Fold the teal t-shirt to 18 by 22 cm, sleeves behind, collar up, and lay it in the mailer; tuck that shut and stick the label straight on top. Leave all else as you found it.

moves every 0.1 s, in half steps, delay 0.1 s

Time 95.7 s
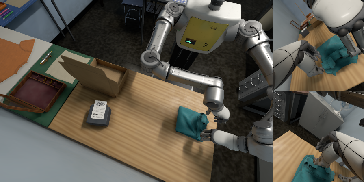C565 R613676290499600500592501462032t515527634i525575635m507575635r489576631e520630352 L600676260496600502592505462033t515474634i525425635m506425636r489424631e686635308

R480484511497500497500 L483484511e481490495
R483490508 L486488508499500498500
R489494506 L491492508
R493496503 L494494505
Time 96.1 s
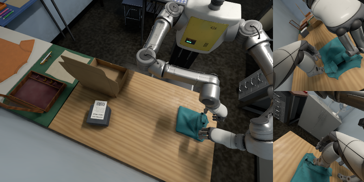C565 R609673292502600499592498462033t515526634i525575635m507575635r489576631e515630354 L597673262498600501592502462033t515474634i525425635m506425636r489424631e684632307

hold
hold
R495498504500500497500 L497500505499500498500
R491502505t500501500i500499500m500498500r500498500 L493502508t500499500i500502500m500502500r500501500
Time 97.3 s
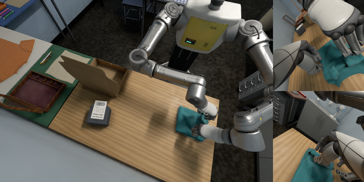C565 R601679294510599496592489462019t516535633i525569635m506570635r489568631e506638361 L590679267506600497592493462012t517461632i524434634m506431634r489430631e679633306

R488528507497500493500t500499502i501497501m500496501r500497500 L488526510497500493500t500498500i500503500m500504500r500504500
R491528505497500493500m500495500 L491528508497500493500t501490498i500505499m500503499r500502500
R494530505497500493500t501511497i499492498m500496499 L494530505497500493500t500498500i500501500m500501500r500501500
R494532505497500493500t500501500i500499500m500499500 L495530504497500493500t500495498i500502499m500502499
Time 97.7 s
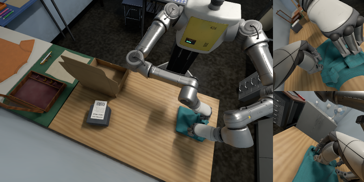C565 R599685295517598493591482462013t516536635i525565636m506565636r489565631e502645365 L588685268513599494591486462011t516462634i524436635m506435635r489435631e676634306

R501526502498500494500i500501500 L501526502498500494500t501486495i499508497m500505498
R509520498499500496500 L509520498497500497500t500502501i500500501m500500501
R519512495 L519510495499500498500e502496499
R527504492 L527502492m500498501e511494501
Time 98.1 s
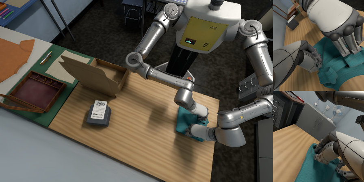C565 R599691295521597492590477463010t516538634i525564635m506564635r489565631e502650367 L588691268517598493591481462000t518454632i524440634m506438634r489436631e674637306

R531496491 L531496491
R531494491 L531496491
R528494490 L530494489t500501500
R529494492 L530494489
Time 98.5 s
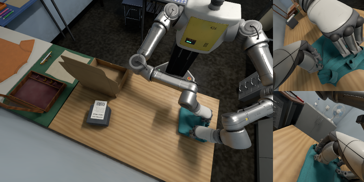C565 R605691292521597492590477462010t516538635i525564635m506564635r489565631e507651363 L594691265517598493591481462009t516462635i524436636m506436635r489436631e678636306

R530496489498500501500 L529496492
R531496491500500503500 L531498491500500503500
R531498491501500504500 L531498488502500506500
R532498489502500506500 L530498489502500506500
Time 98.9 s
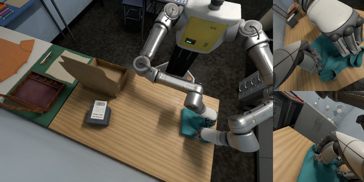C565 R612691289520598492590478463010t516538635i525564635m506564636r489565631e513650359 L601691263516598493591482462010t516463634i524436636m506436635r489436631e683636307

R530498489502500506500 L531498491502500506500
R527498492502500506500 L529498492502500506500
R525492493501500507500e533480481 L525494493502500506500
R522486492501500507500t500499500i500501500e533476481 L522486492502500506500t500501500i500499500m500499500r500499500
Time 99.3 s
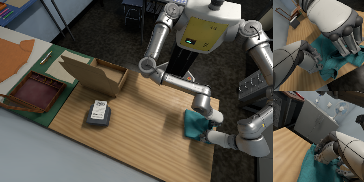C565 R618691287516599494591483462010t516538635i525564635m506564636r489565631e520648355 L607691260511599495592487462010t516463634i524436636m506436635r489436631e688637308

R521476494503500507500e532470482 L521476494503500507500
R515470496503500507500t500499500m500501500r500501500 L517470496505500509500t500501500m500499500r500499500
R508468501503500507500t500498500i500501500m500502500r500502500 L507468499503500507500t500501500i500498500m500498500r500499500
R498468504502500506500t500499500 L497468503502500506500t500501500i500499500r500499500
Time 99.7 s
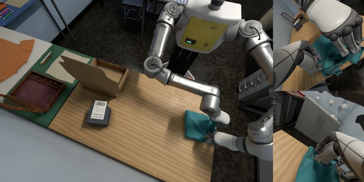C565 R623687285510599497592489462012t516537635i525565635m506564636r489565631e526641351 L612687258506600497592494462012t516464634i524435636m506435635r489435631e691636309

R488468507501500504500t500497500i500503500m500503500r500502500 L488468507t500502500i500498500m500498500r500498500
R482468509501500504500t500499500i500501500m500501500r500501500 L482470509503500503500m500499500
R478470510501500504500t500497500i500503500m500503500r500503500 L479470512503500503500t500503500i500497500m500497500r500497500
R478472510501500504500t500499500i500501500m500501500r500501500 L476472512501500504500t500501500i500499500m500499500r500499500
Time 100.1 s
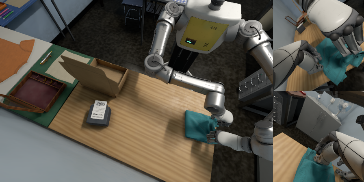C565 R621680286506600498592494462017t516534635i525567635m507567636r489567631e526636351 L610680259502600499592498462016t516465634i524433636m506433635r489433631e691634309

R476478512501500504500t499497500i500503500m500503500r500503500 L474478513501500504500t499503500i500497500m500497500r500497500e487492497
R474482513503500503500t500499500i500501500m500501500r500501500 L474482513501500504500t500501500i500499500m500499500r500499500
R474488513503500503500t500497500i500503500m500503500r500503500 L477488513t499503500i500497500m500497500r500497500
R476492512t500499500i500501500m500501500r500501500 L474492513501500502500t500501500i500499500m500499500r500499500
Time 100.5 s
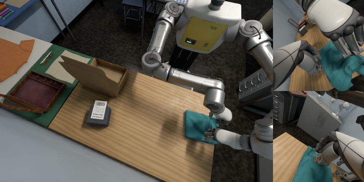C565 R616676288503600499592497462021t515532635i525569635m507570636r489570631e522633352 L604676261499600500592501462021t515468634i524431636m506430635r489430631e690632308

R476494512t500497500i500503500m500503500r500503500 L474494513t500503500i500497500m500497500r500497500
R474496513t500499500i500501500m500501500r500501500 L474494513t500501500i500499500m500499500r500499500
R473496514t500497500i500503500m500502500r500503500 L474496513t500503500i500497500m500497500r500497500
R473494514t500499500i500501500r500501500 L474496513t500501500i500499500m500499500r500499500
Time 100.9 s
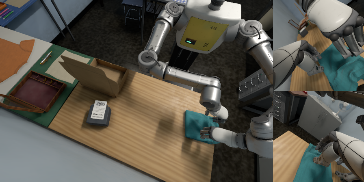C565 R610675290502600499592498462026t515530634i525572635m507572636r489573631e517632354 L599675263498600501592502462026t515470634i524428636m506428635r488428631e687632307

R473494514t500497500i500502500m500502500r500502500 L473496514t500503500i500497500m500498500r500498500
R471496515t500499500m500501500 L471496515t500501500i500499500
R468498515t500497500i500503500m500502500r500502500 L470496517t500503500i500498500m500498500r500498500
R468498515t500499500i500501500m500501500r500501500 L468496515t500501500m500499500r500499500
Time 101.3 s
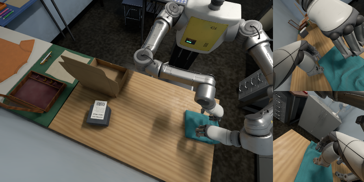C565 R604674293502600499592497462031t515527634i525574635m507574636r489575631e510632357 L593674266498600501592502462031t515473634i525426636m506426635r488425631e683632307

R468496515t500497500i500502500m500503500r500502500 L468496515t500503500i500498500m500498500r500498500
R468496515t500499500i500501500m500501500r500501500e476496514 L468496515t500501500i500499500m500499500r500499500e478498498
R468498515t500498500i500502500m500502500r500502500e476496514 L468496515t500502500i500498500m500498500r500497500e478492498
R470498514i500501500r500501500 L468496515t500501500i500499500m500499500r500499500e475498497
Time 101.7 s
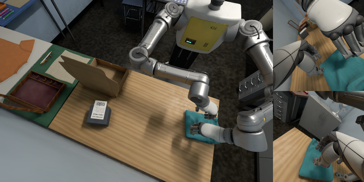C565 R598674295502600499592497462035t514525634i525576635m507576636r489577631e506632360 L587674268498600501592502462034t514475634i525424636m506424635r488424631e680632306

R473498514t500498500i500502500m500502500r500502500 L473498514t500502500i500498500m500498500r500498500
R478498510 L479498512
R486498508 L486498508
R489498506 L491498508
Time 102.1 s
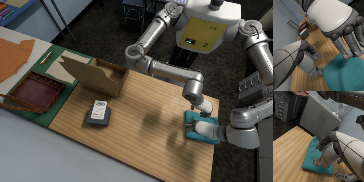C565 R592674298503600499592497462038t514524634i525578635m507578636r489579631e501632363 L581674271499600501592502462038t514476634i525422636m507422635r488421631e676632306

hold
hold
hold
hold
hold
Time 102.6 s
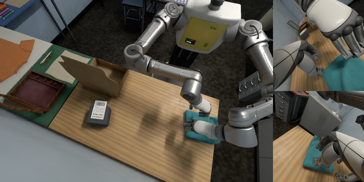C565 R591674298502600500592498462039t514523634i525578635m507578636r489579631e500632364 L580674271498600501592502462039t514477634i525422636m507422635r488421631e675632306

hold
L501498502
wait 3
R497502503499498498500 L498502501500496500500
R490508500499494498500i500499500m500499500 L497506497499494498500i500501500r500501500
R482516499497488497500 L498514494499488496500
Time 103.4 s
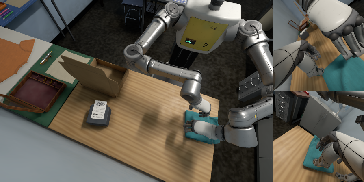C565 R590674298503600499593497463039t514523634i525578635m507578636r489579631e500632364 L580675271499600501593502463039t514477634i525422636m507422635r488421631e676632306

R479522499499484496500t500501500r500499500 L497520493499484496500t500499500m500501500
R479524499498482494500i500499500 L498524494498482494500
R483524498498482494500m500499500 L499524496496482495500i500501500m500501500r500501500
R490526500499486496500t500501500r500499500 L500526497496484495500m500501500
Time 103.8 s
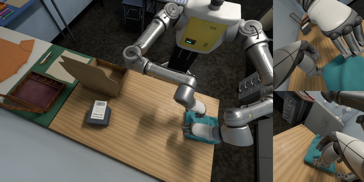C565 R586679297507600498596493475037t514524634i525577635m507577636r489578631e498636366 L579679269502600500597498474037t514476634i525423636m507423635r488422631e676633306

R496528501497488497500 L503526497497488497500
R501528502 L503526500499494498500
R501526502500498500500 L504528502
R503522500 L504522502
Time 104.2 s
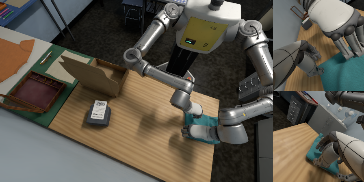C565 R585686297509600498598491482036t514525634i525577635m507577636r489577631e499642366 L580685268505600499598495481036t514476634i525423636m506423635r488423631e677636306

R504516502 L503514503500500500500
L500506503
L500500503
hold
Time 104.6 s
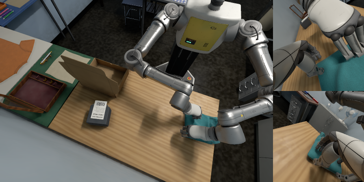C565 R586689297509600498598491482036t514525634i525577635m507577636r489577631e500644366 L580689268505600499598495482036t514476634i525423636m506423635r488423631e677638306

hold
R500502503 L500502503
R498506501 L500508503
R498508501 L501514502
R500510503 L501518502
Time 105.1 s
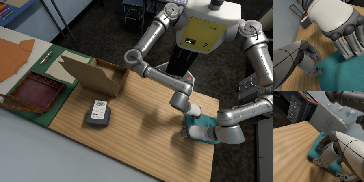C565 R586690297509600498598491482036t514525634i525577635m507577636r489577631e500644366 L580690268505600499598495481036t514476634i525423636m506423635r488423631e677638307

R500508503 L503520503
R498506501 L501518504
L500512503
L501508502
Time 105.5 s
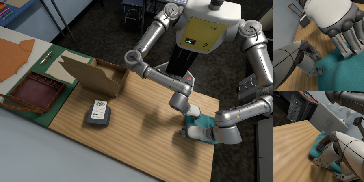C565 R585692297509600498598491482036t514525634i525577635m507577636r489577631e500645366 L580694268505600499598495481036t514476634i525423636m506423635r488423631e677641307

R500500503 L501506502t500499500
hold
R501502502
hold
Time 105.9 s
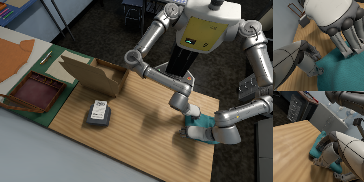C565 R585692297509600498598491482036t514525634i525577635m507577636r489577631e500646366 L580695268505600499598495481036t514475634i525423636m506423635r488423631e677641307

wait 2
R498500501
hold
R500500503
R501500502
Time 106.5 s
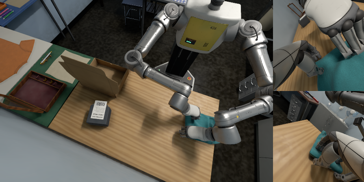C565 R585692297509600498598491482036t514525634i525577635m507577636r489577631e500646366 L580695268505600499598495482036t514475634i525423636m506423635r488423631e677641307

R501502502t500502500i500499500m500499500r500497500 Lt500499500i500502500r500503500
R503500500t501507498i500496499m500498499r500494500 L504502502t501493499i500505499m500502500r500506500
R504500502t500502500i500499500m500498500r500499500 Lt500499500i500502500m500501500r500501500
R504498502t500503500i500499500m500499500r500498500 L504502502t500498500i500502500r500501500
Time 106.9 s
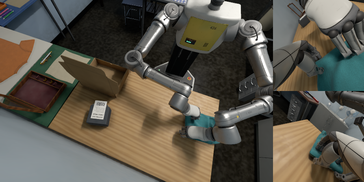C565 R586693297509600498598491482029t515529633i525574635m507575635r489573631e500646366 L581695268505600499598495482031t515473634i525427635m506425635r488427631e677641307

R504500502t501514497i499492499m500496499r500497500 L504502502t501485497i499509498m500504499r500504500
R504500502t503533488i498481495m500490497r500496500 L507502502t503468489i498519494m500510497
R506500501t505542479i497475491m499486495r500496500 Lt505456479i498525490m500514495r500505500
R506500501t503529484m499488496r500496500 L504502502t504466483i498520492m500512496r500504500
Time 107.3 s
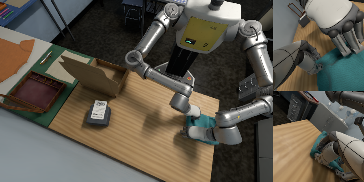C565 R587693297509600498598491482005t518546629i524565633m507568634r489570631e501646366 L582695268505600499598495481007t518457630i524436633m507431633r488430631e678641307

R504502502t503527485i498481492m500490496r500496500 L504504502t503471485i498521492r500504500
R504504502t502525487i499481493m500491497r500496500 L504504502t503471485m499508498r500504500
R504504502t503528485i499479492m500489497r500497500 L506504501t503470484i497523491m499510497r500504500
R504502502t503527486r500497500 L506504501t502474487i494521492m499510497r500504500
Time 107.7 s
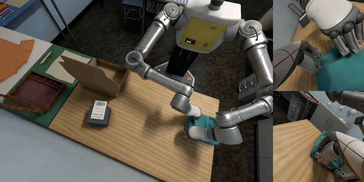C565 R588694296509600498598491482003t518547630i524566634m506566633r489565631e501647366 L582695268504600499598495481003t518454630i528436634m506434634r488435632e678642307

R506500501t503529484i497477491m499488496r500497500 L506504501t502474487m500511497r500504500
R506500501t503528485i497478491r500497500 L506504501t502477489i494520493m500510497r500504500
R506502501t504531482i498476490m500487495r500497500 L506506501t503471485i497525490m500511496
Rt504532482m500487495 L507506502t503471485m499511495r500503499
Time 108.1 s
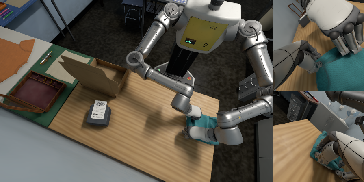C565 R589694296509600498598491482002t518547631i525565635m506565635r489562632e502647365 L583696268504600499598496481002t518454631i527436636m507435635r488439632e679642307

R503502500t504533481i496475489m500486494r500498499 L507504502t504467481i493526487m499514494
R503500500t504534480m499484493r500497499 L506506501t504466481i491526488r500503499
Rt504535480 L506506501t504465480m499515494
R501502502t504535480i497475489 Lt504465480i492527487
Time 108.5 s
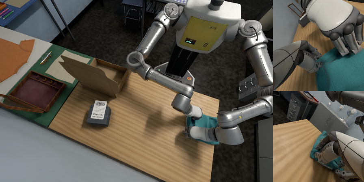C565 R589695296509600498598491482002t518546631i524564635m507564635r489561631e503647365 L584696268504600499598496481002t518454631i527436636m507435635r488440632e680642307

Rt504535479i498474488 Lt504465479i494529486r500502500
Rt504535479r500498500 Lt504465479m499515493r500503500
Rt505535479 Lt504465479
Rt505535479i498473488 Lt504465479
Rt505535479 Lt504465479i494530486
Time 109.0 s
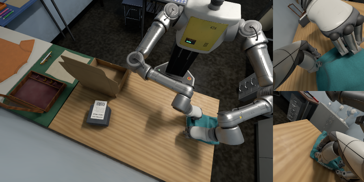C565 R590695296509600498598491482002t518546631i523564635m506564635r489559632e503648365 L584695268504600499598496481002t518454631i526435636m506435635r488442632e680642308

Rt505536479 Lt504465479m500515493
Rt505536478m500485493r500498500 Lt504465479
Rt505536478 Lt505464479
R500502503t505536478m499484493 Lt505464479
Rt505537478r500498499 Lt505464479
Rt505537478 Lt505464479m499516493
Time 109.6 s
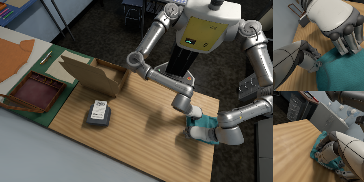C565 R590695296509600498598491482002t518546632i525564635m506564636r489559632e503648365 L584695268504600499598496481002t518453631i526435636m507435636r488442632e680642307

R500502500t505537478i496473487 Lt505464479
Rt505537478 Lt505464479i494531486r500502499
Rt505537478 L503506500t505464478
Rt505537478 Lt505464478i494531485r500503499
Rt505537478 Lt505463478m498517493
Rt505537478r500498499 Lt505463478i494531485
Rt505537478 L503504500t505463478m498517492
R500498503t505537478 L503502500t505462478
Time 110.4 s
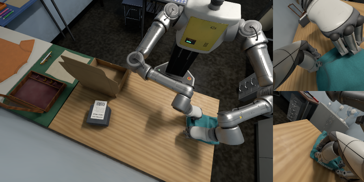C565 R590695296509600498598491482001t518546632i524564636m506564636r488559632e503648365 L584695268504600499598496481002t518454632i526436637m507436636r488443632e680642307

R500494503t505537478 L506500501t505462478i493531485
R500492500t505537478 L506494501t505462477
R501486502t505537477i497472487m500484492 L504488499t505462477r501503499
R501482502501500502500t505537477 L503484500500498500500t505462477
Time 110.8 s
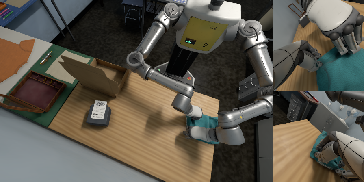C565 R590694296509600498598491482002t518546632i524564636m506564636r488558632e503647365 L584695268504600499598496481001t518454632i527436637m506436636r488443632e680641307

R500478503t505537478 L504478502t505462477m500517492
R501476504t505538477r500498500 L504474502501500502500t505462477
R503474503500500503500t505538477m498483492 L501474502t505462477i493531485
R503474503t505538477 L501474502501500502500t505461477
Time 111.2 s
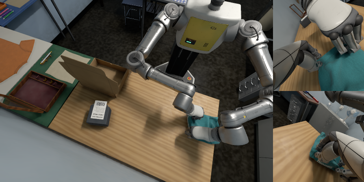C565 R590690296508600499598492482001t518546632i525564636m508564636r488558632e503645364 L585691267504600499598496482001t518454632i527437637m507436636r489444632e681640307

R503474503t505538477 L501472502t505461477
R501474502501500502500t505538477 L503474500500500503500t505461477i493532485
R501474502t505538477 L503474500t505461476m499518491
R504476502500500503500t505538477 L504474502500500503500t505461476i493532484r500502500
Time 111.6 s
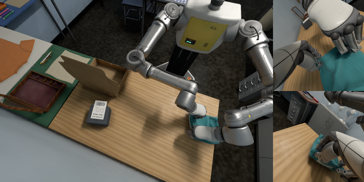C565 R590685296506600499598494482001t518546632i525564636m508564636r488558632e503641363 L585685267502600500598498482001t518454632i526436637m507436637r489445632e682637307

R504476502500500503500t505538477 L504474502t505460476
R504474502501500504500t505538477 L504474502501500502500t505460476
R504474502t505538477 L503476500503500503500t505460476
R504476502t505538477 L503478500t505460476
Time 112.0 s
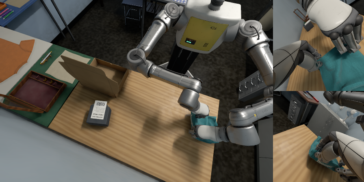C565 R591680296504600500598496482001t518546632i525563636m508564636r488558632e504638362 L586680267501600500598499482001t518454633i526437637m507436637r489445632e683635307

R504478502500500503500t505538477 L503480503500500503500t505460476
R503482503t505538477 L503480503t505460476
R503486503t505538477 L503486503t505460476
R501490502t505538477 L501490502t505460476
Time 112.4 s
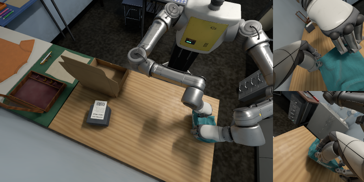C565 R592675296502600500598498481001t518546632i525563636m508564636r488558632e505635360 L587676267499600501598501482001t518454633i526437637m507436637r489445632e684634307

Rt505538477 Lt505460476
Rt505538477 Lt505460476
Rt505538477 Lt505460476
Rt505538477 L500496503t505460476
Rt505538477 Lt505460476
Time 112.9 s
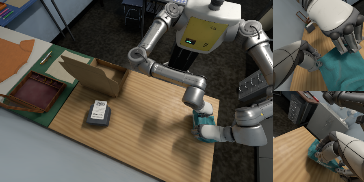C565 R592674296502600500598498481001t518546632i525563636m508564636r488558632e505634360 L587675267499600501598501482001t518454633i526437637m507436637r489445632e684634307

Rt505538477 Lt505460476
Rt505538477r500498499 Lt505460476i493532484
Rt505538477 Lt505460476
Rt505538477 Lt505460476
Rt505538477 Lt505460476
Rt505538477 Lt505460476
Rt505538477 Lt505460476
Rt505538477 Lt505460476
Rt505538477 Lt505460476
Rt505538477 Lt505460476
Rt505538477 Lt505460476
Rt505538477 Lt505460476
Rt505538477 Lt505460476
Rt505538477 Lt505460476
Rt505538477 Lt505460476
Rt505538477 Lt505460476
Rt505538477 Lt505460476
Rt505538477 Lt505460476
Rt505538477 Lt505460476
Rt505538477 Lt505460476
Rt505538477 Lt505460476
Rt505538477 Lt505460476
Rt505538477 Lt505460476
Rt505538477 Lt505460476
Rt505538477 Lt505460476
Rt505538477 Lt505460476
Rt505538477 Lt505460476
Rt505538477 Lt505460476
Rt505538477 Lt505460476
Rt505538477 Lt505460476
Rt505538477 Lt505460476
Rt505538477 Lt505460476
Rt505538477 Lt505460476
Rt505538477 Lt505460476
Rt505538477 Lt505460476
Rt505538477 Lt505460476
Rt505538477 Lt505460476
Rt505538477 Lt505460476
Rt505538477 Lt505460476
Rt505538477 Lt505460476
Rt505538477 Lt505460476
Rt505538477 Lt505460476
Rt505538477 Lt505460476
Rt505538477 Lt505460476
Rt505538477 Lt505460476
Rt505538477 Lt505460476
Rt505538477 Lt505460476
Rt505538477 Lt505460476
Rt505538477 Lt505460476
R500496503t505538477 Lt505460476
R500494503t505538477 L500494503t505460476
R500490503t505538477 L500490503t505460476e497490500
R498488504498500501500t505538477 L500488503498500501500t505460476
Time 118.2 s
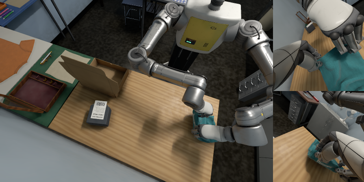C565 R592674296502600500598498481001t518546632i525564636m508564636r488558632e505634360 L587675267499600501598501482001t518454633i526437637m507436637r489445632e684633307

R498484504t505538477 L500486503t505460476
R500482503t505538477 L498482504t505460476
R500480503497500500500t505538477 L498478504498500501500t505460476
R500478503t505538477e498486501 L498476504t505460476
